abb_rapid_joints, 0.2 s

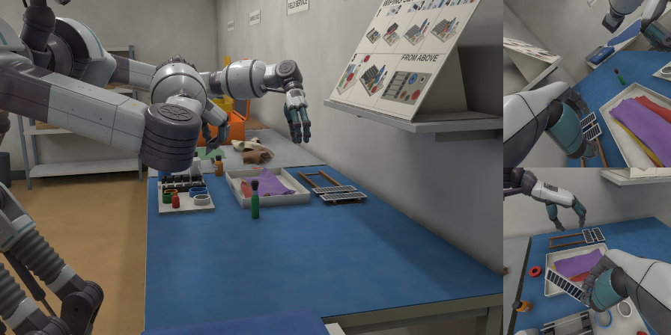R joints 99 4 -81 118 46 -98 127, 486 307 179, -18 47 -86, 94 -17 -29, 0, tips 22 48 153, 30 67 154, 5 65 154. L joints 84 65 -50 85 117 -68 -66, 754 407 173, 13 -18 -98, -29 93 -21, 64, tips 22 -16 154, 30 -100 154, 6 -101 155. Torso joints 419. Base. Camera 847 -1097 455, -16 96 -25, 99 16 -2
T_ROB_R: MoveAbsJ [99.3,3.8,-80.9,118.1,46.2,-97.5,126.7], vmax, fine, tool0;
T_ROB_R: g_MoveTo 0.0;
T_ROB_R: Set_thumb [21.8,48.5,153.1];
T_ROB_R: Set_index [29.8,67.3,154.0];
T_ROB_R: Set_middle [5.1,65.0,154.4];
T_ROB_L: MoveAbsJ [83.9,65.0,-50.2,84.7,116.7,-68.4,-65.5], vmax, fine, tool0;
T_ROB_L: g_MoveTo 64.5;
T_ROB_L: Set_thumb [21.5,-15.5,153.6];
T_ROB_L: Set_index [29.9,-99.9,154.4];
T_ROB_L: Set_middle [5.8,-100.8,155.0];
Set_torso [418.9];
Set_base [0.0,0.0,0.0];

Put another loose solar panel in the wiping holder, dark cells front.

T_ROB_R: MoveAbsJ [100.8,2.9,-84.8,120.3,43.2,-97.9,124.2], vmax, fine, tool0;
T_ROB_R: Set_thumb [22.8,65.0,147.2];
T_ROB_R: Set_index [29.4,58.1,150.4];
T_ROB_R: Set_middle [5.9,58.0,150.9];
T_ROB_L: MoveAbsJ [85.0,63.7,-51.2,83.0,114.7,-69.1,-64.8], vmax, fine, tool0;
T_ROB_L: g_MoveTo 64.8;
T_ROB_L: Set_thumb [21.7,-15.9,153.6];
T_ROB_L: Set_index [29.9,-100.6,154.4];
T_ROB_L: Set_middle [5.9,-100.9,155.0];
Set_base [0.1,0.2,0.0];
